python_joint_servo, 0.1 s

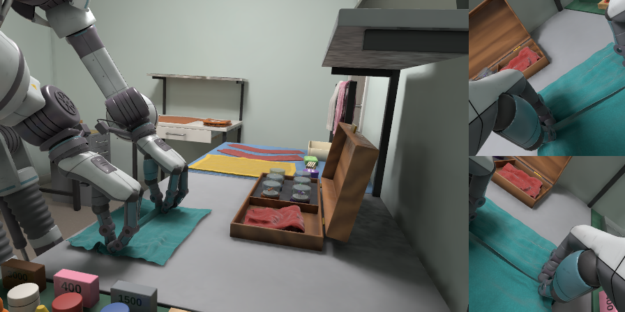R joints 79 71 -119 132 3 -63 104, 417 -292 801, -1 1 -100, 99 -14 -1, 0, tips 22 49 154, 30 66 155, 6 61 154. L joints 37 22 -68 118 0 -85 59, 460 -105 801, -1 -1 -100, -97 23 1, 0, tips 21 -46 154, 30 -65 155, 6 -62 154. Torso joints 541. Camera 648 -844 1096, -3 98 -22, 100 5 6
right.servo_j([1.380, 1.242, -2.081, 2.310, 0.055, -1.102, 1.819])
right.gripper.move(0.000)
right.move_thumb(0.022, 0.049, 0.154)
right.move_index(0.030, 0.066, 0.155)
right.move_middle(0.006, 0.061, 0.154)
left.servo_j([0.650, 0.384, -1.190, 2.057, 0.002, -1.489, 1.030])
left.gripper.move(0.000)
left.move_thumb(0.021, -0.046, 0.154)
left.move_index(0.030, -0.065, 0.155)
left.move_middle(0.006, -0.062, 0.154)
torso.move(0.541)

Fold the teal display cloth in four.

right.servo_j([1.379, 1.243, -2.081, 2.308, 0.055, -1.101, 1.818])
right.move_thumb(0.023, 0.065, 0.149)
right.move_index(0.029, 0.057, 0.151)
right.move_middle(0.006, 0.056, 0.153)
left.servo_j([0.650, 0.385, -1.190, 2.054, -0.001, -1.487, 1.029])
left.move_thumb(0.023, -0.062, 0.149)
left.move_index(0.029, -0.054, 0.151)
left.move_middle(0.006, -0.058, 0.152)
